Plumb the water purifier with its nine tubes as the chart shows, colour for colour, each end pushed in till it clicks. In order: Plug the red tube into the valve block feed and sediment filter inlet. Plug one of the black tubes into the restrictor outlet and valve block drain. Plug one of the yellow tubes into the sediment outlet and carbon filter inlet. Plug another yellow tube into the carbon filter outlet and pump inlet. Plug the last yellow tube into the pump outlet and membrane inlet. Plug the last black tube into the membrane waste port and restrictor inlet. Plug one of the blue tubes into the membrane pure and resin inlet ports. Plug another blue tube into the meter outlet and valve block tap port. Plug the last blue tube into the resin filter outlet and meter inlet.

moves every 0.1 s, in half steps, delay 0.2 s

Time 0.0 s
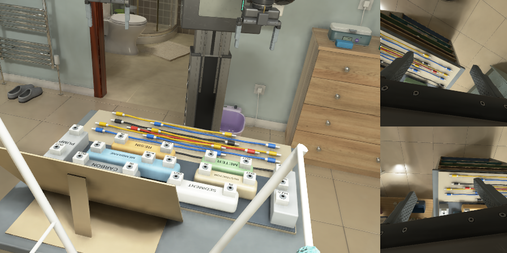C531 R439585539500600500600500504110e418500597 L561589527500600500600500504110e613515559

hold
B504500497
B513500491
B526500482
B538499473
R496506490 B548498465
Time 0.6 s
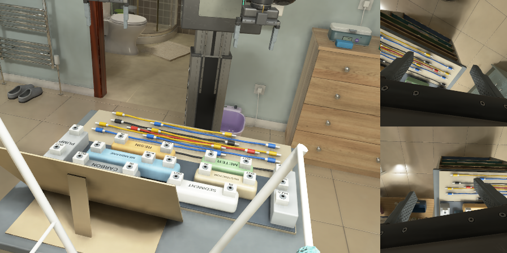C531 R437584538500600500600500502110e417500596 L559588525500600500600500502110e612515556

L495504491 B556498461
B562498459
L498500499 B562498458
B562498456
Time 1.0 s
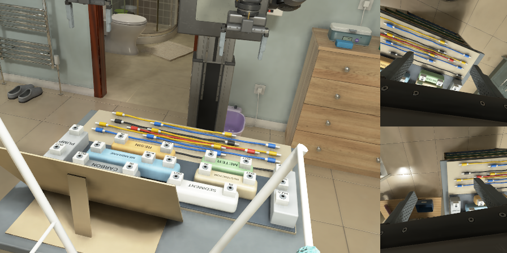C531 R424585528500600500600500491110e411500589 L544589500500600500600500491110e601515530

B558498459
B551498464
B542499470
B530499480
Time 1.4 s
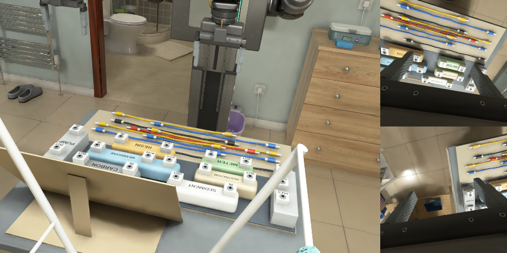C531 R408585517500600500598500479110e403500580 L523589475500600500598500479110e584515497

B518499488
R509494506 L508496507
hold
hold
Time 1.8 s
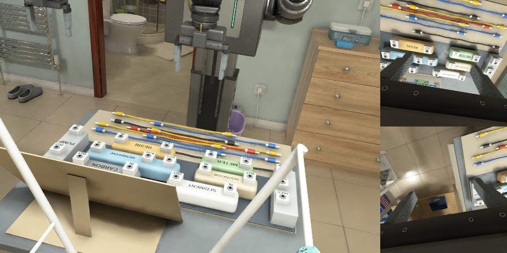C531 R400585513500600500596500473110e398500576 L513589465501600501596500473110e572515480

hold
hold
B500500500
hold
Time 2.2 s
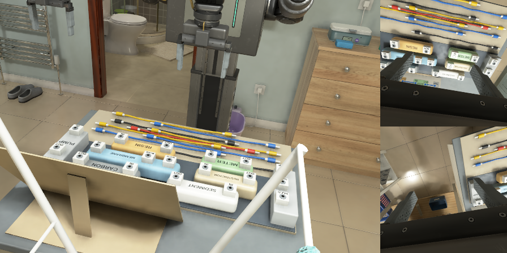C531 R401584514500600500596500473110e398500575 L514589466500600500596500473110e573515480

R500496506
R494496510498498499500
R485498516497496497500
R479500520495496496500
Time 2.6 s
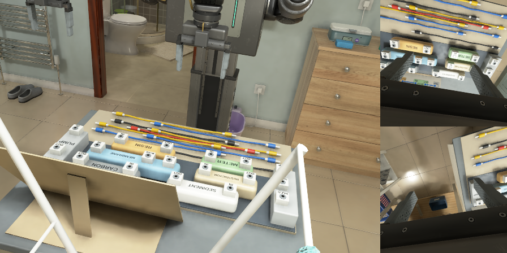C531 R400584514500600500596500474110e398500575 L514589466500600500596500473110e573515480

R475500524495494496500e489504539
R475500529494492493500e489506543
R476500533492490493500e482512549
R474504537490488492500e479520556
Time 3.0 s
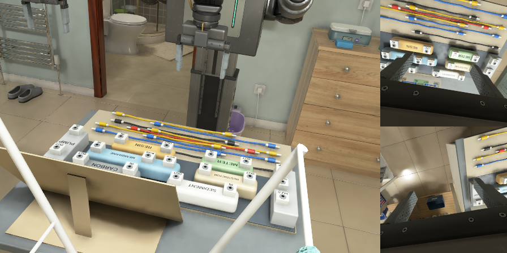C531 R396584519503600497597496478110e395501582 L514589466500600500596500473110e573515480

R475510540491486490500e478526560
R476518542489484489500e476534564
R482522540486482488500e476540566
R489528539484478485500e474550565
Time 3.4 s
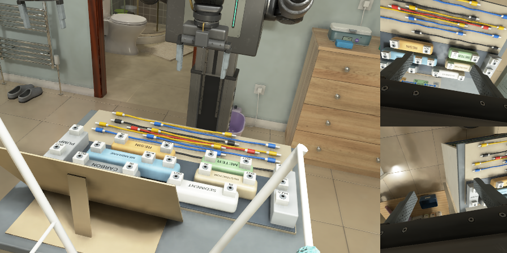C531 R390586527511599490598488488110e391505594 L514589466500600500596500473110e573515480

R496534535483474484500e474558563
R505542530478470485500e475568557
R515546521476468484500e476574555
R527550513474464483500e475584541
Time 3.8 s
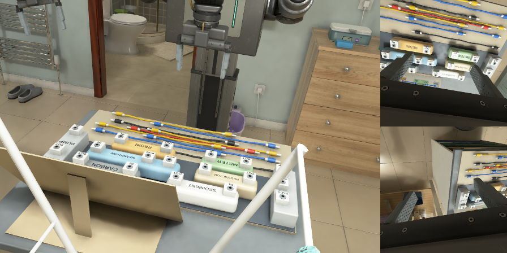C531 R388592535525595481597476507110e385516608 L514589466500600500596500473110e573515480

R539552501471460482500e475592529
R550556488466452484500e476602516
R560554475460448486500e478608500
R573550463456444486500e481608484
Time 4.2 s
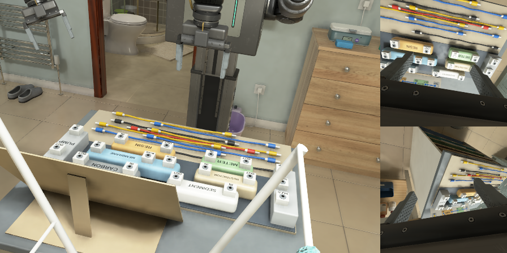C531 R395603536544585471586469540110e380534618 L514589466500600500596500473110e573515480

R587546451453440489500e484608465
R598536445449438492500e486598449
R609526438445434493500e494596431
R617512435441432496500e497578412
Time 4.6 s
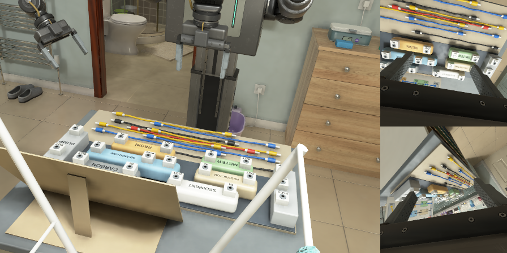C531 R412614528564570468558483580110e376557614 L514589466500600500596500473110e573515480

R624508440442432498500e502562399
R624504445443430503500e509546387
R621502452443430507500e516532381
R622498461442428511500e521514373
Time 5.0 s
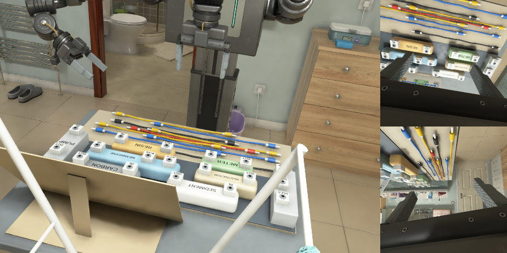C531 R437617515580556479510521597110e375575596 L514589466500600500596500473110e573515480

R614496469443428512500e528494371
R607494476445426514500e536476374
R597494485444424516500e541458377
R585496491445424519500e547444383
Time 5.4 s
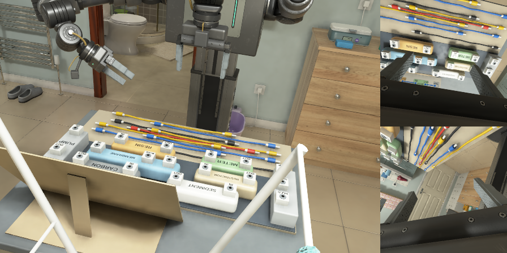C531 R462617506582558500460557571110e380578569 L514589466500600500596500473110e573515480

R571498496451426521500e554430393
R555500498452426522500e559424403
R539500499456430523500e559416418
R524502499462432525500e566408428
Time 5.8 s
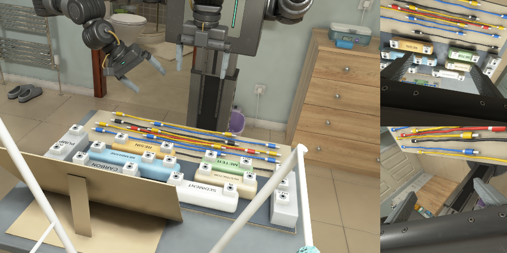C531 R479616505567572517426566512110e390567543 L514589466500600500596500473110e573515480

R510502497465434527500e568408439
R497500492469436528500e570406451
R487500490473438528500e571406462
R479494487475442529500e570410472
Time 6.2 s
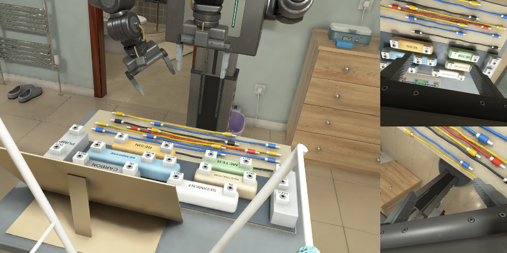C531 R484617504541588522424547455110e404548528 L514589466500600500596500473110e573515480

R473490487480448529500e568416480
R468488487484454528500e565424490
R464486483486458529500e562430495
R464482483489462528500e559438498
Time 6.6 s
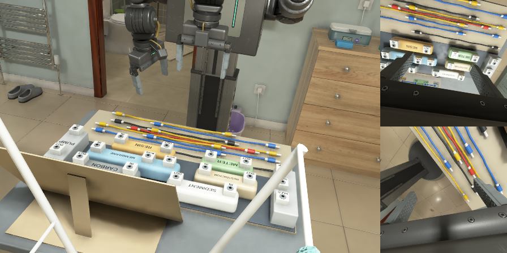C531 R479616501513597518443522421110e419529521 L514589466500600500596500473110e573515480

R466480484490468524500e553444502
R469480485494472521500e545452505
R472482489494478519500e539462505
R476484490496482516500e533468505
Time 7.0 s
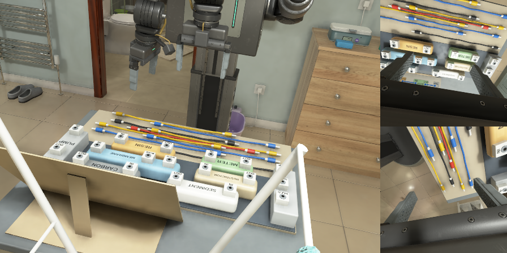C531 R471612498490599511463506407110e431515521 L514589466500600500596500473110e573515480

R480486492497486512500e526476504
R485490494498492510500e518484503
R493494497500496506500e510492502
Re506496500
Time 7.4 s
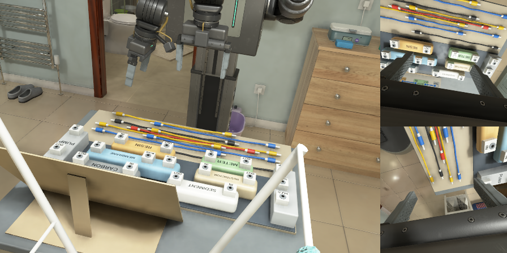C531 R466609496479597506475501403110e438508522 L514589466500600500596500473110e573515480

hold
hold
R500506500500500500495 L510510502497524501495e515482506
R500512500499500502488 L520520504495550502488e530468512
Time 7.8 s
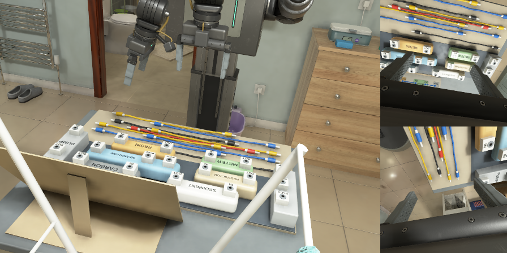C531 R466608496477597506476500403110e440507522 L514589466500600500596500473110e573515480

R502518501500500504500 L530530506492574503500e546478504
R504522502500500504484 L538536507493588506488e558496491
R503524499500500504500 L541540506494594509500e566508486
R501526498502500505492 L539542505494594509493e567514484
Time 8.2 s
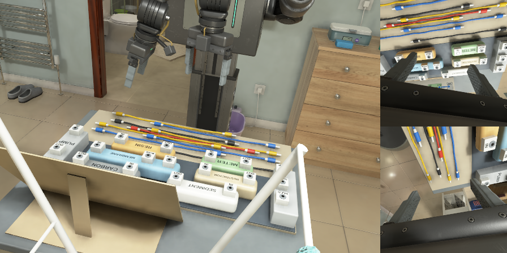C531 R466611496475597506476500403092e441509521 L518594467498600496577499437091e578511482

R498526499502500505500 L539542505495598511500e569520485
R499524502500500504493 L538540507497596512492
R499524502500500504500 L539540509500596511500
R500524500500500504492 L540540508501596509492
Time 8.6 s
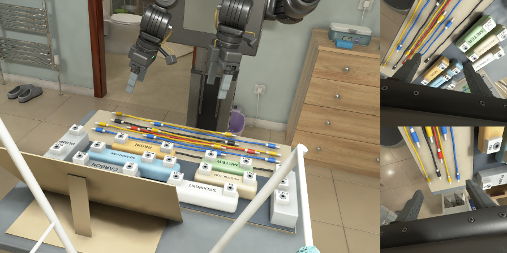C531 R466616495472596507476500403082e444512517 L526602467489599497526500404083e592514478

R500524500500500504500 L539538505503596510500e540522492
R500526500502500505493 L538540507504596510493e528520494
R500524500502500505500 L538540507507598509500e513518494
R500524500500500504492 L540542508508598507492e497516492
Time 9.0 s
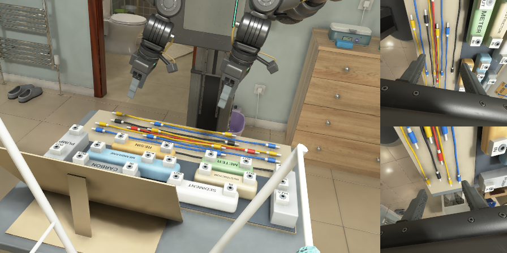C531 R466622496468595508476500403061e446516514 L535611469483598510449500414060e604519476

R500524500500500504500 L541540506509596506500e480514492
R499526502500500504492 L538540507509596504493e470522488
R499526502500500504500 L538542507510598502500e458530485
R498524499500500504493 L541540506509596499492e451528487
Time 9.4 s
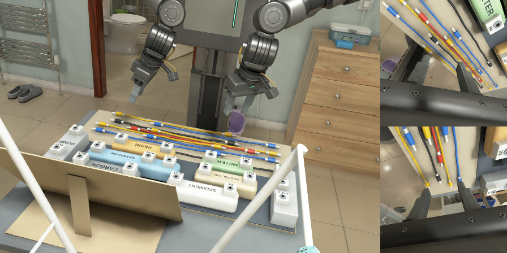C531 R466628496465593509476500403046e450521511 L544620471491596527405500469045e604523474

R500524500502498505500 L541540506510598497500e447534487
R500524500502498505492 L541540506510596496492e438526492
R500524500500500504500 L541540506509598493500e432514498
R500524500500500504494 L539540505507598492494e435516500
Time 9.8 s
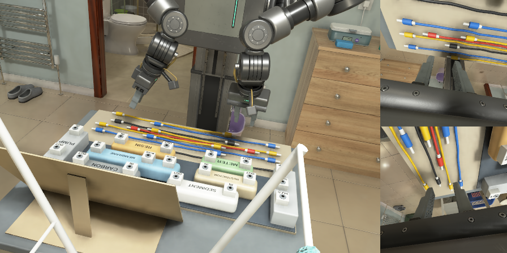C531 R466633496461592509476500403031e453525509 L553629472513594533408500539030e595529471

R499526502500500504500 L535540505506598491500e441516502
R500528500500500504500 L531540504504596491500e437512507
R502532501500500504500 L519540501502594490500e428508512
R502536501500500504500 L506538500502592490500
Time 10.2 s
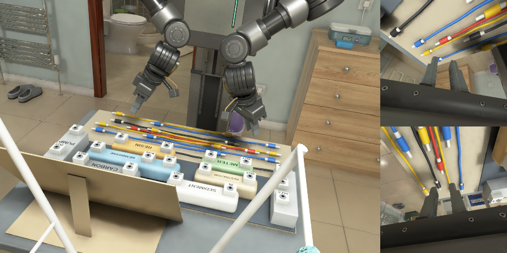C531 R466639495458590510476500403023e456530506 L561638473538591518457500590023e581533471

R500532500500500504500 L500530500499578491500
R498524499 L498522499499556493500
R500512500 L500512500500528496500
hold
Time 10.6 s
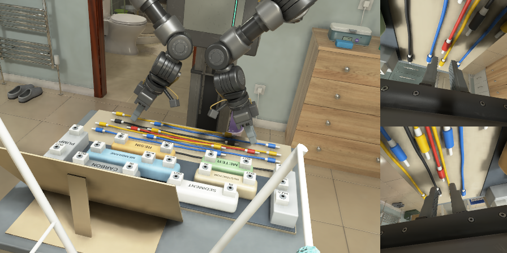C531 R466645495456589511476500403023e460537504 L562645473548587492517500599023e567536474

hold
L500500500499500502500
hold
hold
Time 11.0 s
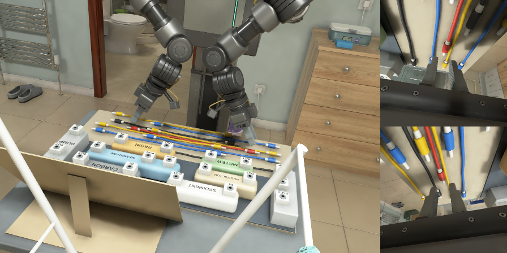C531 R466646495455589510476499403023e460538504 L562646473548587488524500597023e564537474

R499516502502502505500 L501516503501498498500
R498534504503502508500 L503534503
R499538502503502508500 L502540501499500497500
R497534501502502505500 L501534498499500497500e493538495
